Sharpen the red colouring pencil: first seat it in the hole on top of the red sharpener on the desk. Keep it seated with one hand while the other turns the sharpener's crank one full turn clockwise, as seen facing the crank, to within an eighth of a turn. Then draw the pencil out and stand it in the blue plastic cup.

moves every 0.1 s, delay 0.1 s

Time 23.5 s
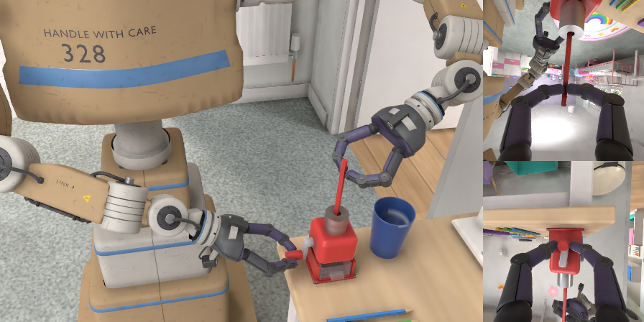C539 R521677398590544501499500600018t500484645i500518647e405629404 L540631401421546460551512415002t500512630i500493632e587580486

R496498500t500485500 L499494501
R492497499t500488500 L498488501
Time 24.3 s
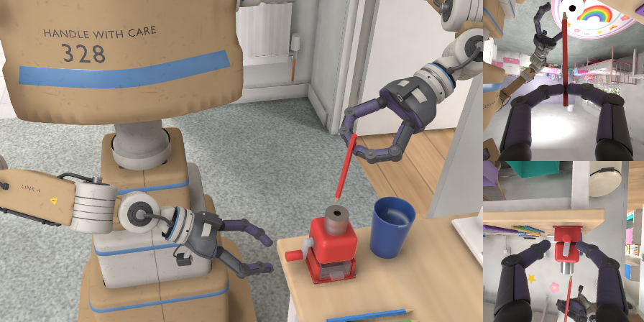C539 R508672395590544501499500600040t500471646i500528647e392630400 L543618402422547458552512415002t500512631i500494631e586580488

R462483496 L539499516499495501500i500506496
R462483496 L541508516500495500500t500495496i500507495
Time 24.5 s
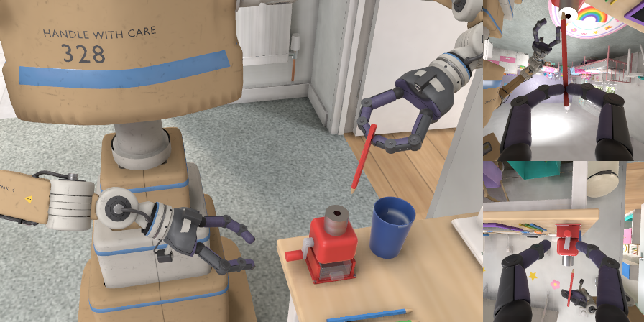C539 R500669395590544501499500600040t500471646i500528647e383630397 L550617405423546455555512417002t500512631i500494631e585582491

R462483496 L540513516500495500500t500494496i500508495
R468486496 L532513513500496500500i500509494
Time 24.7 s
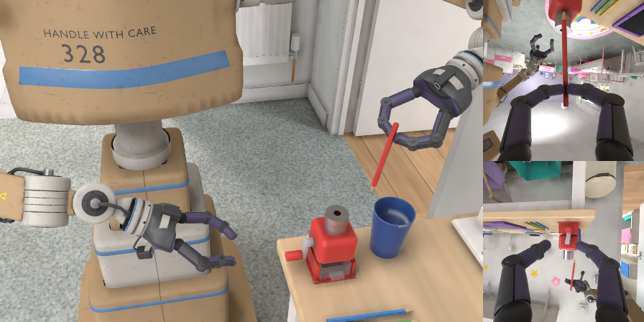C539 R492666394590544501499500600040t500471646i500528647e375629396 L560619409425545452558512420002t500512630i500494631e585582493

R479490497 L521511509500497500500t500493496i500510494
R490494499 L510507505
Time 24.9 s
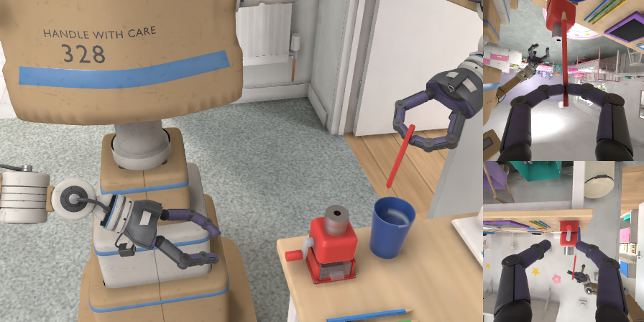C539 R486663393590544501499500600040t500471646i500528647e368627395 L566622411426545450561512421002t500512630i500494631e585581493

Lt500494496i500509495
R498499501 Lt500496497i500506497
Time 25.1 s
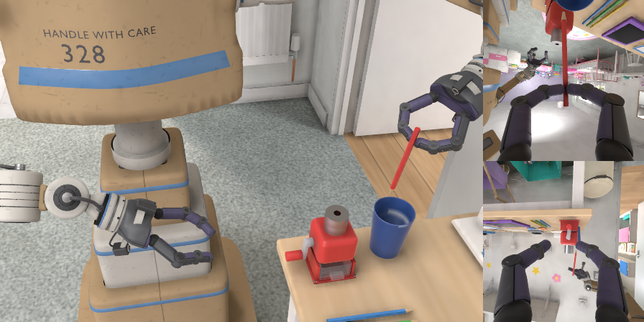C539 R485662392590544501499500600040t500471646i500528647e366627395 L568623412426545449561512422002t500512630i500494631e585581493

L498499501500500499500i500505498
hold
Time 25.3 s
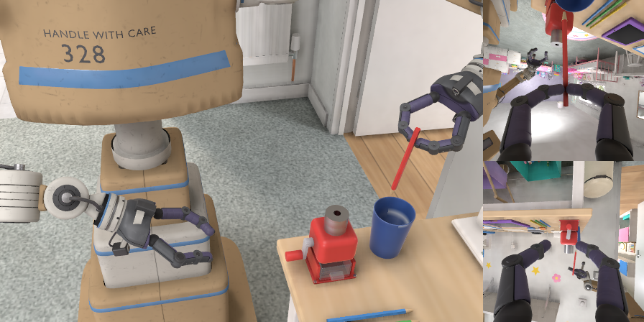C539 R485662392590544501499500600040t500471646i500528647e365627395 L568623412426545449561512422002t500512630i500494631e585581493

L499498501i500505497
Lt500497498
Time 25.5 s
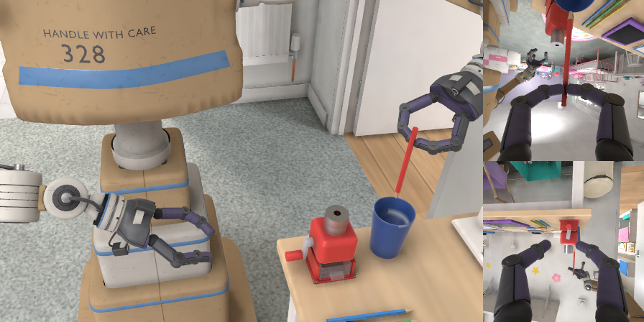C539 R484662392590544501499500600040t500471646i500528647e365627395 L568623412427545449561511422002t500512630i500493632e585581493

hold
R499499500
hold
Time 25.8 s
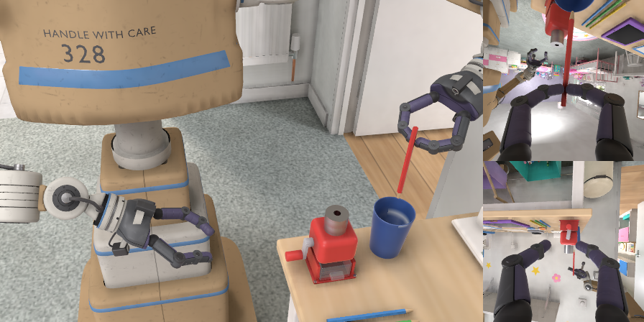C539 R485662392590544501499500600040t500471646i500528647e365627395 L568623412427545449561511422002t500512629i500493632e585581493

hold
R499499501
hold
L499499501
L499504501
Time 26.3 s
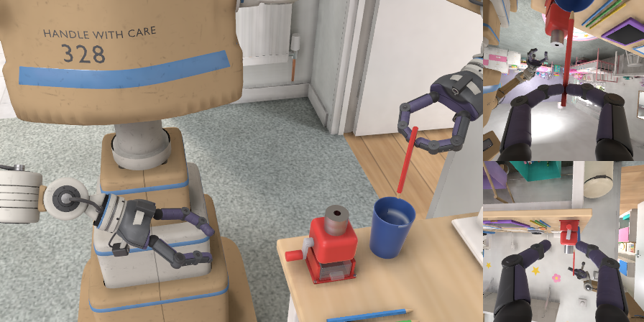C539 R485663392590544501499500600040t500471646i500528647e365627395 L568623412427545449561511422002t500512629i500493632e585581493

L498511501
L498521500
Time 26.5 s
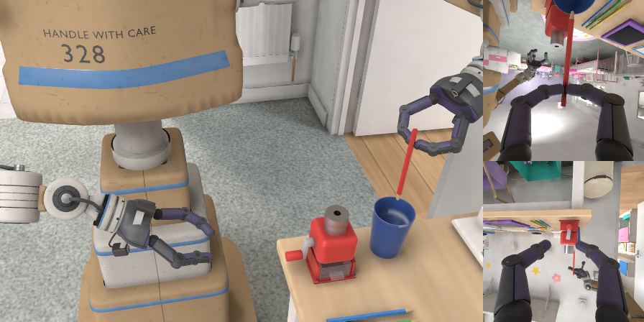C539 R485663392590544501499500600040t500471646i500528647e365627395 L568625412427545449561512422002t500512629i500493632e585581493

L498530500501500500500
L498534500i500506496
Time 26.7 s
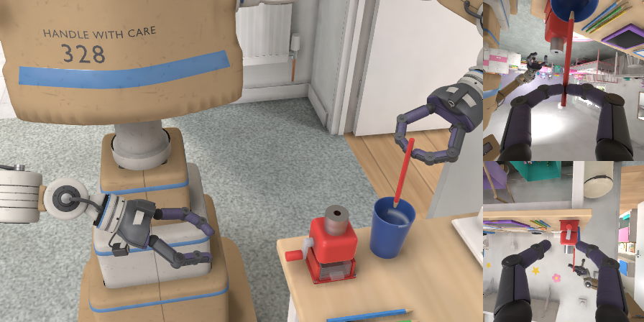C539 R484663392590544501499500600040t500471646i500528647e365627395 L568631411426545450561512422002t500512629i500493632e585581492

L497534500t500496498i500507495
L494531498502499497500i500508494
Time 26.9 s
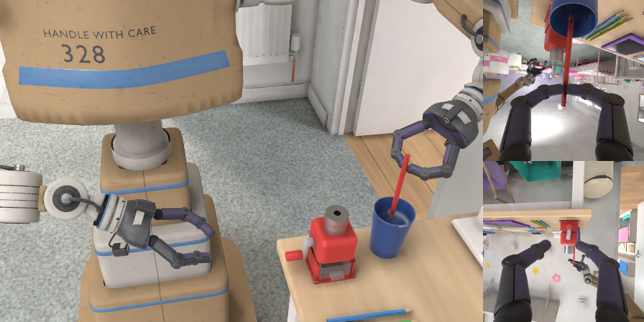C539 R485663392590544501499500600040t500471646i500528647e365627395 L567639411426545450561513421002t500512629i500493632e586581490

L491528496504499494500t500495498i500509494
L489523495505499492500t500494497i500510493
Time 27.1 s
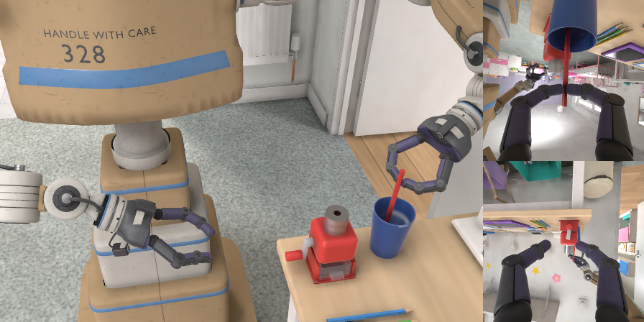C539 R485663392590544501499500600040t500471646i500528647e365627395 L566646410427548451561513422002t500512630i500494631e586581489

L490521495505500492500t500493496i500511493
L494515497503500495500
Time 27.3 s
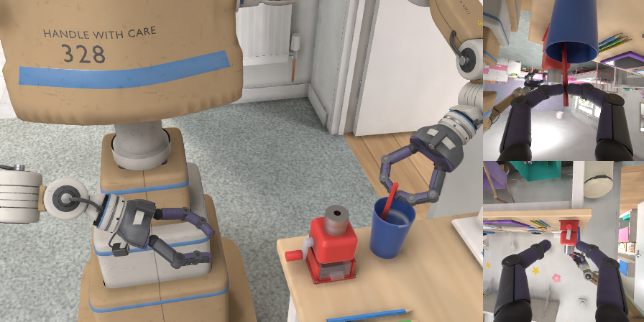C539 R484663392590544501499500600040t500471646i500528647e365627395 L564651409430554453562513422002t500512630i500494631e586581487

L497508499
L498504501t500494496i500509495
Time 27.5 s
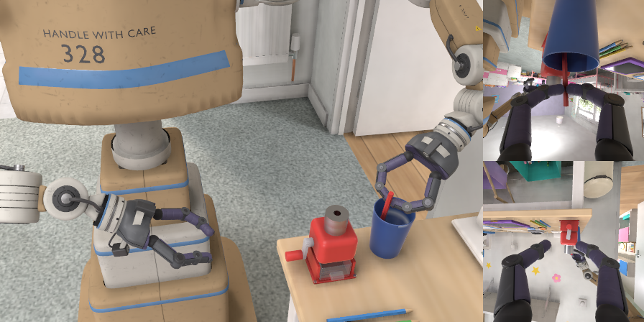C539 R484663392590544501499500600040t500471646i500528647e365627395 L563654408431556454562512422002t500512630i500494631e587581485

L499502501t500496497i500506496
Li500505497
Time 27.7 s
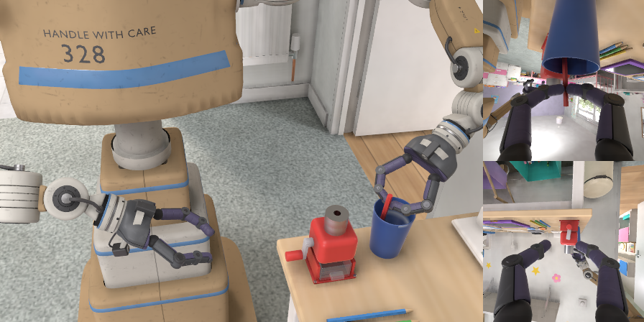C539 R485663392590544501499500600040t500471646i500528647e365627395 L563655408431557454562512422002t500512630i500494631e587581485

hold
Li500506497
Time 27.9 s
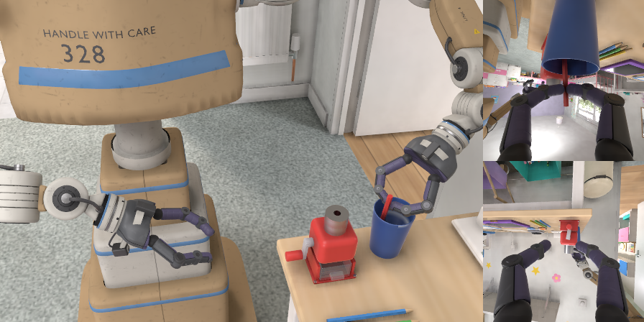C539 R484663392590544501499500600040t500471646i500528647e365627395 L563656408432557454562512422002t500512630i500494631e587581484

Lt500495497i500507496
Lt500496498i500506497
Lt500499499i500502499
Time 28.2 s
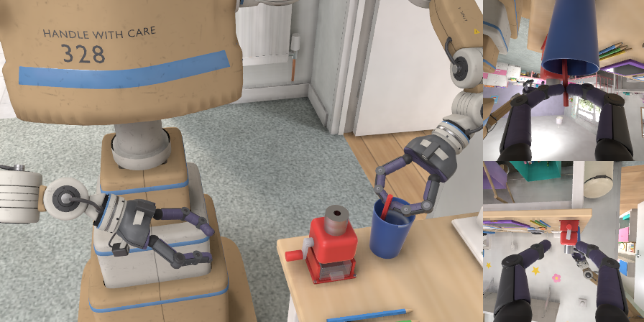C539 R484663392590544501499500600040t500471646i500528647e365627395 L563656408432557454562512423002t500512630i500494631e587581484

Lt500501500i500499500
Lt500503500i500496500
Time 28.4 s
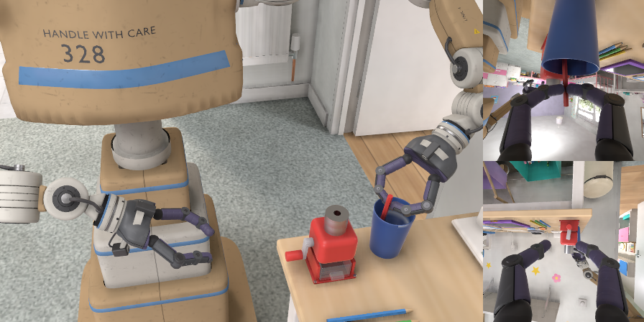C539 R484663392590544501499500600040t500471646i500528647e365627395 L563656408432557454562512423002t500512630i500494631e587581484

Lt500506500i500494500
Lt500513501i500484500
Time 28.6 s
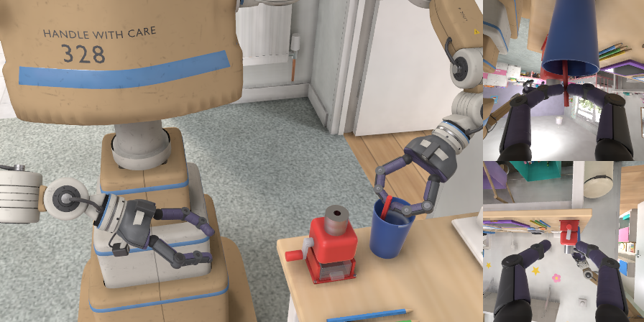C539 R485663392590544501499500600040t500471646i500528647e365627395 L563656408432557454562512423005t500514630i500492631e587581484

Lt500509501
Lt500505500
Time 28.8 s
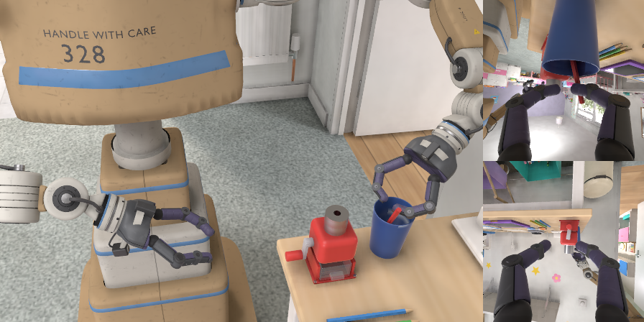C539 R485663392590544501499500600040t500471646i500528647e365627395 L563656408432557454562512423020t500521631i500485631e587581484

hold
hold
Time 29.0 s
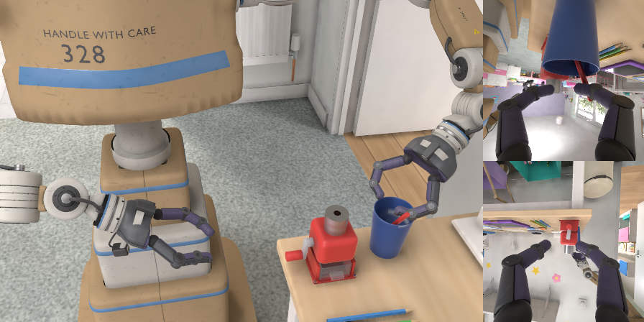C539 R485663392590544501499500600040t500471646i500528647e365627395 L563656408432557454562512423029t500524631i500478631e587581485

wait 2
Lt500504500i500495500
L502496503t500507500i500492500
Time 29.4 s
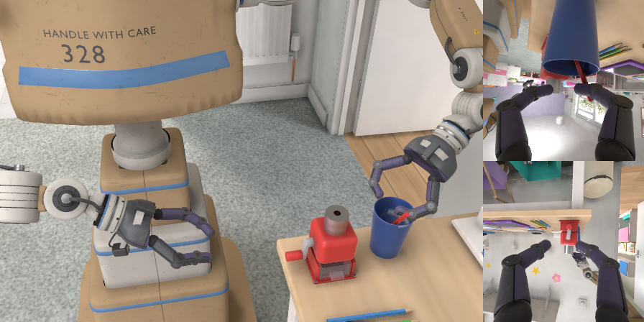C539 R485663392590544501499500600040t500471646i500528647e365627395 L563656408432557454562512423030t500524630i500477631e587581485

L506494506
L511490510
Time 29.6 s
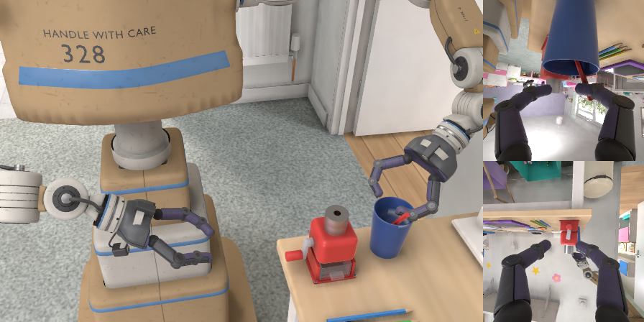C539 R484663392590544501499500600040t500471646i500528647e365627395 L564655409432557454562512423036t500527630i500474631e587581485

L517486513
L522478515
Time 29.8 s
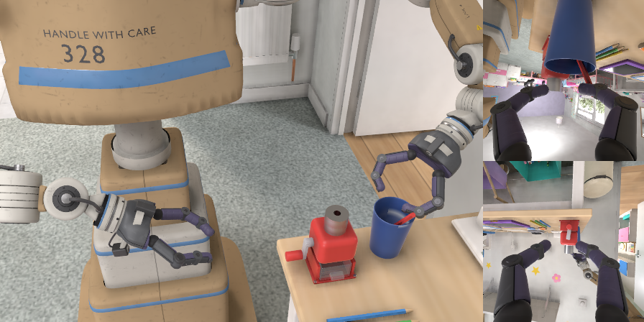C539 R485663392590544501499500600040t500471646i500528647e365627395 L566654411432557454562512423044t500530630i500470631e587581486

L523471517
L524466519
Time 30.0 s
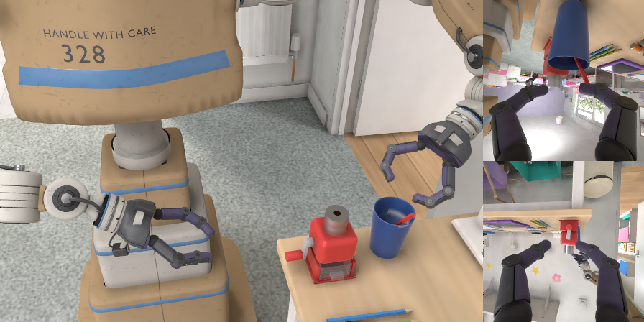C539 R485663392590544501499500600040t500471646i500528647e365627395 L571650414432557454562512423045t500531630i500469631e586580488

L524465518
L518471513
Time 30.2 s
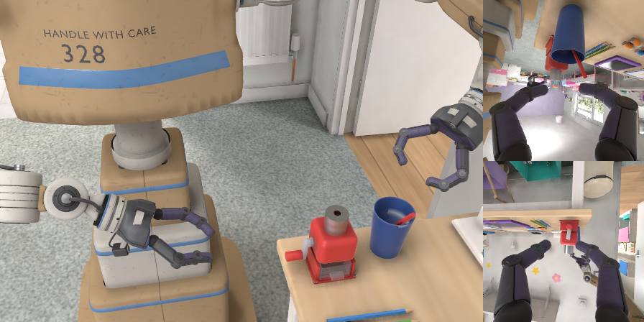C539 R485663392590544501499500600040t500471646i500528647e365627395 L577643418432557453563511423045t500531630i500469631e586580489

L509480507
L503489504
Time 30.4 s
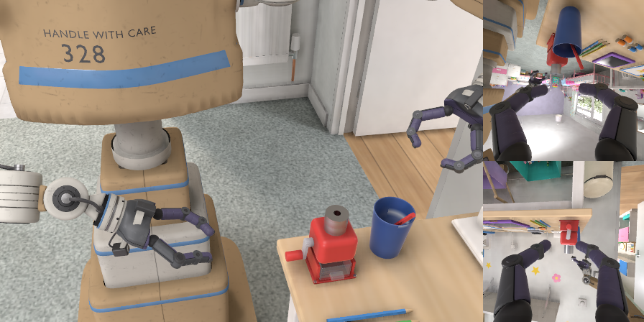C539 R485663392590544501499500600040t500471646i500528647e365627395 L582637421432557453563511423045t500531630i500469631e587578486

L499495502
hold
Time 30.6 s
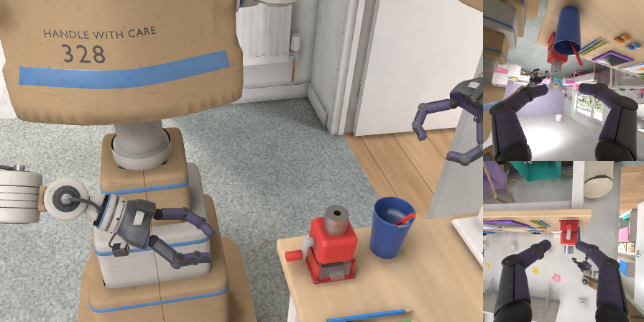C539 R485663392590544501499500600040t500471646i500528647e365627395 L583635422432557453563511423045t500531630i500469631e587577485

hold
hold
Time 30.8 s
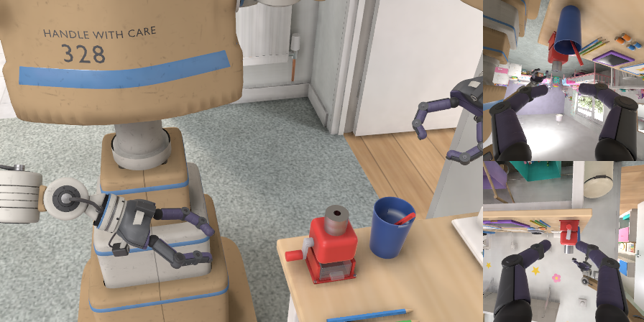C539 R485663392590544501499500600040t500471646i500528647e365627395 L583634422432557454562512423045t500531630i500469631e587577484

hold
hold
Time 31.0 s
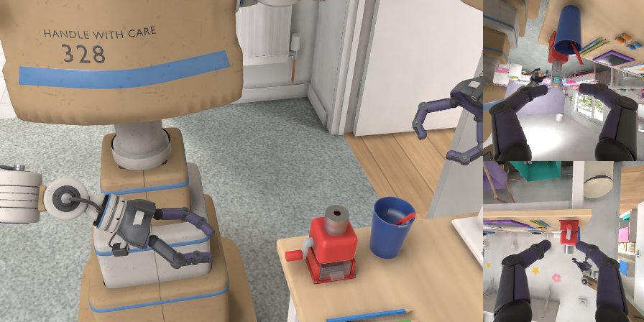C539 R485663392590544501499500600040t500471646i500528647e365627395 L583634422432557454562512423045t500531630i500469631e587577484

hold
hold
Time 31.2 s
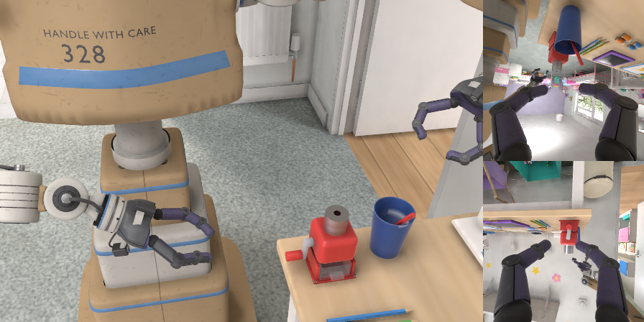C539 R485663392590544501499500600040t500471646i500528647e365627395 L583634422432557454562512423045t500531630i500469631e587577484

hold
hold
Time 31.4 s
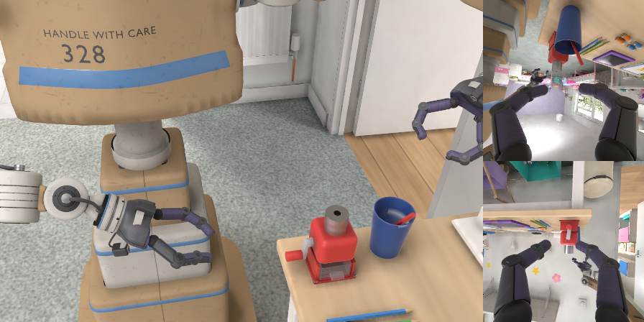C539 R485663392590544501499500600040t500471646i500528647e365627395 L583634422432557454562512423045t500531630i500469631e587577484

hold
hold
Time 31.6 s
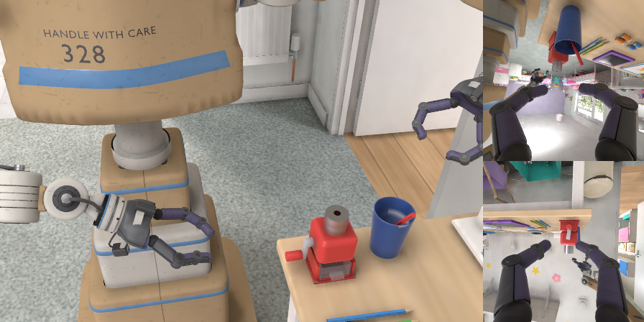C539 R485663392590544501499500600040t500471646i500528647e365627395 L583634422432557454562512423045t500531630i500469631e587577484

done
